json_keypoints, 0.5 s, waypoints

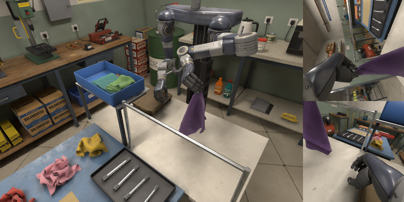R 393 61 137, 4 45 -89, 98 18 13, 29, tips 15 25 124, 21 69 125, 3 69 125, -12 69 121, -28 71 109. L 467 341 367, 1 87 -50, -99 -6 -11, 0, tips 16 -38 125, 22 -54 127, 1 -50 126, -12 -47 121, -27 -49 109. Base. Camera 1130 719 845, -55 -60 -58, -71 70 -5
{"right": {"points": [388.5, 6.8, 244.0, 368.8, 56.8, 133.8, 417.1, 65.5, 140.3], "thumb": [14.7, 24.9, 124.2], "index": [21.0, 69.3, 125.2], "middle": [3.5, 69.4, 124.8], "ring": [-12.3, 69.5, 121.2], "little": [-27.8, 71.5, 108.9]}, "left": {"points": [466.0, 237.6, 427.6, 456.8, 340.8, 366.3, 476.7, 342.0, 368.5], "thumb": [16.3, -37.9, 125.3], "index": [22.4, -53.9, 126.7], "middle": [1.5, -50.5, 125.7], "ring": [-12.3, -46.6, 121.5], "little": [-27.3, -48.7, 109.2]}, "base": [0.0, 0.0, 0.000]}

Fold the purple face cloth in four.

{"right": {"points": [388.0, 7.7, 244.1, 368.6, 57.7, 134.0, 416.7, 66.3, 140.5], "thumb": [14.8, 24.6, 124.2], "index": [21.0, 68.9, 125.2], "middle": [3.5, 69.5, 124.8], "ring": [-12.3, 69.6, 121.2], "little": [-27.7, 71.6, 108.9]}, "left": {"points": [467.6, 315.8, 436.4, 469.1, 402.4, 352.8, 488.9, 402.6, 355.7], "thumb": [20.8, -81.2, 100.9], "index": [17.9, -26.3, 112.9], "middle": [5.3, -39.5, 118.7]}, "base": [0.0, -0.2, 0.000]}
